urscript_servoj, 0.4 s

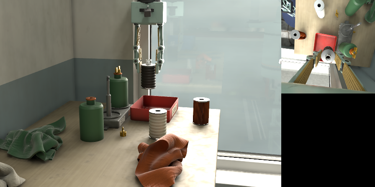R joints -56 46 101 2 34 56, 462 661 190, -2 0 -100, 1 100 0, 57. Torso joints 269. Base. Camera -934 375 436, 95 22 -24, 22 -98 0
servoj([-0.9857, 0.8012, 1.7627, 0.0292, 0.5865, 0.9711])
rq_move(172)
set_torso([0.269])
set_base([0.000, 0.000, 0.0000])

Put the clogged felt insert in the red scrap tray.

servoj([-0.9318, 0.8464, 1.7779, 0.0122, 0.5228, 0.9316])
rq_move(179)
set_base([0.000, 0.000, -0.0002])
